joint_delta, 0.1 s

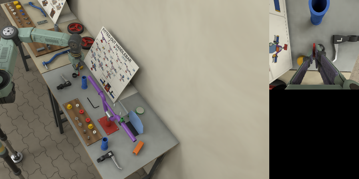R joints -68 101 84 109 78 92 46, 683 98 64, 0 0 -100, -100 -4 0, 5. Torso joints 598. Base. Camera 250 -908 1263, 44 45 -78, 82 -56 14

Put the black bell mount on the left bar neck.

R504494508507507492491495 B500500500
